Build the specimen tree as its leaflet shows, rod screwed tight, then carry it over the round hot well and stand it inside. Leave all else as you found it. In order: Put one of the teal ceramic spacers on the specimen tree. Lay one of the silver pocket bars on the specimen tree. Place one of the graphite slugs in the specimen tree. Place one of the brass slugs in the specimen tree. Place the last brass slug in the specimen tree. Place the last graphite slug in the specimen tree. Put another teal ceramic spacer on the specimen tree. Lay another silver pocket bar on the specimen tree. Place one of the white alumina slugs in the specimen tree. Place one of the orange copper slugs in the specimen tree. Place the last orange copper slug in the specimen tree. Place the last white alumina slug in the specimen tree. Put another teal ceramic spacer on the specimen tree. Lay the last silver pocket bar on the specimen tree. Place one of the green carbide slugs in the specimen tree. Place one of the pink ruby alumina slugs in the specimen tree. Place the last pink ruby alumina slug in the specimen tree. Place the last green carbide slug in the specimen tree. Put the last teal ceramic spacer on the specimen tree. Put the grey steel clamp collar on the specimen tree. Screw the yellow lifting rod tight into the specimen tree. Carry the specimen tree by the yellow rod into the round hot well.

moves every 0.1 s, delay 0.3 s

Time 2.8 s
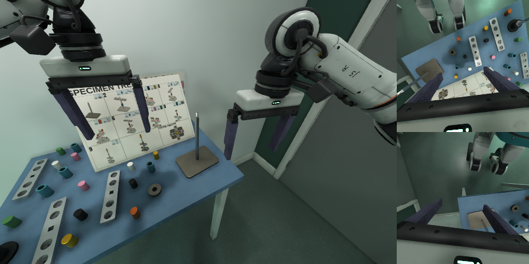C537 R539566314500600500403500477128e605531300 L451551318500600500403500478128e403513268 E487537

hold
R500498500 L500498500
R500492500e500492500 L500492500e500492500
R500485500e500484500 L500484500e500484500
R500479500e500479500 L500478500e500479500
R500474500e499477500 L500475500e501477500
R500475500e499477501 L500476500e501477500
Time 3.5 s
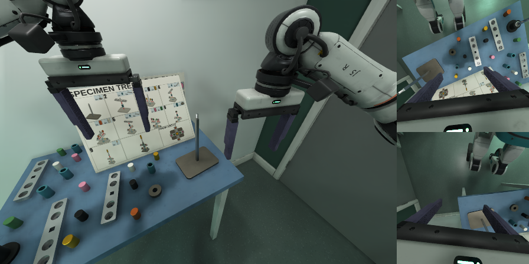C537 R539565314500600500403500477128e605532300 L451550318500600500403500478128e403513268 E487537

R500478500e500479500 L500478500e500479500
R500479500e500479500 L500479500e500479500
R500480500e500480500 L500481500e500480500
R500481500e500481500 L500481500e500481500
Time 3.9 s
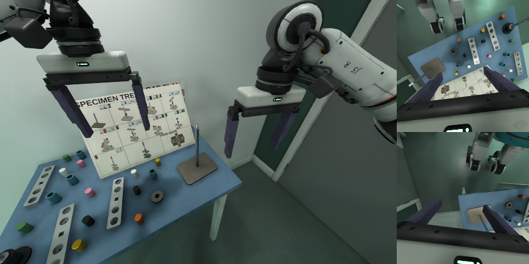C537 R539564314500600500403500477128e605532300 L451549318500600500403500478128e403513268 E487537

R500481500e500481500 L500481500e500481500
R500482500e500481500 L500481500e500481500
R500485500e501482500 L500484500e499482500
R500490500e502486499 L500490500e498487500
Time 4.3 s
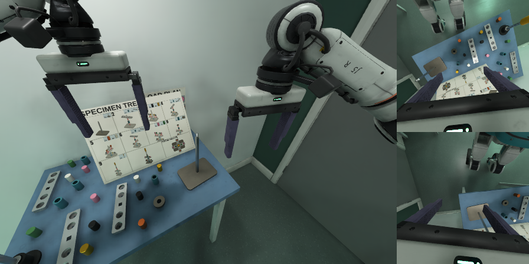C537 R539564314500600500403500477128e605532300 L451549318500600500403500478128e403513268 E487537

hold
hold
hold
R500499500 L500499500
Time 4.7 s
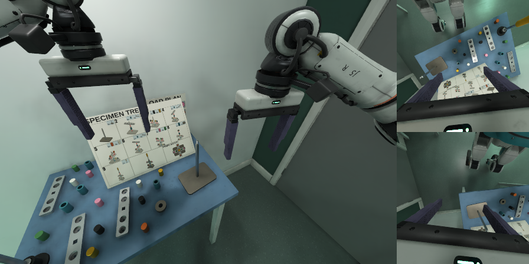C537 R539566314500600500403500477128e605532300 L451551318500600500403500478128e403513268 E487537

hold
E505505
E522523
E543544
E552553
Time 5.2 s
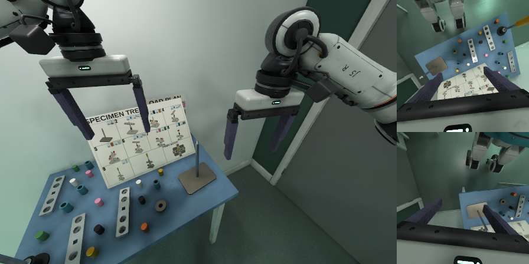C537 R539566314500600500403500478128e605531300 L451551318500600500403500478128e403513268 E487537

E541542
hold
hold
hold
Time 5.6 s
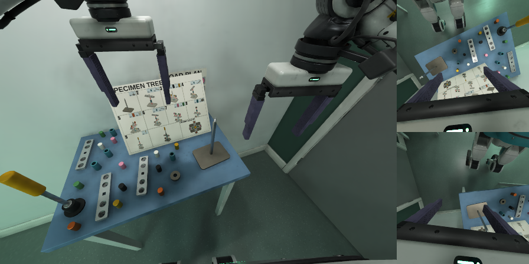C547 R554562309500600500400500494128e616527283 L468547327500600500400500495128e411509287 E497547

hold
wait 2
R501494500499504500460 L498496501500499500460
R501488501498510500460e499487499 L495493502499497500460e499491496
R502485502497517501460e501476495 L490496504498491500460e496488494
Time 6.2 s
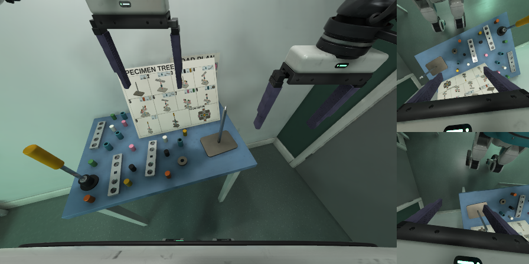C550 R558561307500600500400500500128e619526278 L473546330500600500400500500128e414507292 E500550

R503483503495524501460e502472491 L484502506496486500460e493491493
R504484503494527502460e502471489 L480510507495481499460e489493492
R504485504494528502460e503473487 L477515508494477498460e487494491
R504486504495529503460e503477486 L476517508494476498470e486496491
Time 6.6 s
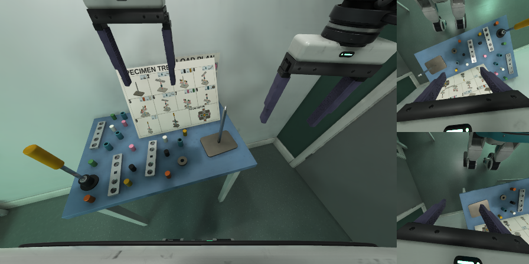C550 R558557308499600497401500515094e619521277 L470544331500600499400500493096e414505291 E500550

R504487504496530504472e504486488 L477518507495475497500e485501492
R505487504496530504500e505495491 L478520507495475497500e483508494
R506488505496529504500e506499492 L477522507495476496500e482513495
R506489506496529505500e508501490 L476524507495476496500
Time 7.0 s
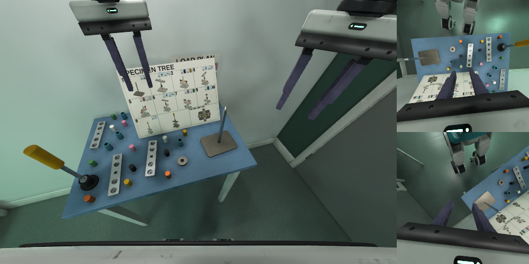C550 R560550309493599490417500555048e620509272 L461550334504599490408500461041e409502287 E500550

R506490506497529506500e509501488 L475525506495476496500
R506491506498529506500 L476525506496476495500
R506492506499529505500 L476526506497476495500
R506493506499529505500 L476527506498477495500
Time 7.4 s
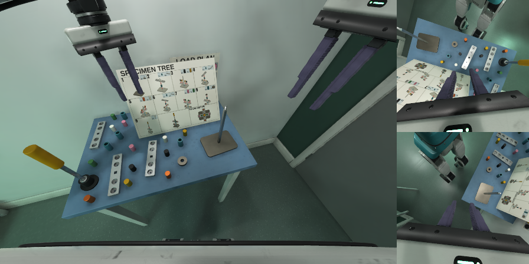C550 R563544311481598489450500587041e622508268 L450560337515598486430500429041e400507285 E500550

R506495506500529506500 L476526506498477494500
R506497507501529506500 L476526506498476494500
R506498507501529506500 L477526506499476494500
R506500507502529506500 L478526505500476494500
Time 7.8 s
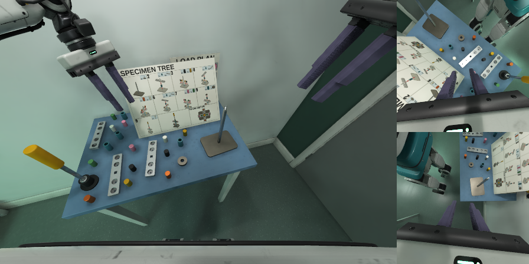C550 R565540314470595498494500600041e627509261 L439572340527595488460500408041e391515280 E500550

R506501507503529506500 L478526505500476494500
R505503507503529506500 L478525505501476494500
R505505506503529505500 L479524505501475494500
R505506506504530504500 L481523505502475494500
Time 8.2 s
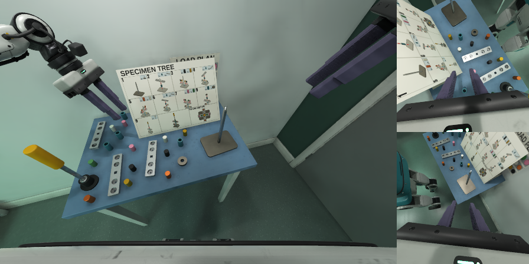C550 R568540317464592515538499592041e632513253 L429583342539592499497500400041e381522271 E500550

R505507506505530504500 L481523505503475494500
R504509506505529504500 L481523505503476494500
R504512505504528503500 L482524505503477495500
R503514505504526502500 L484524504503480496500
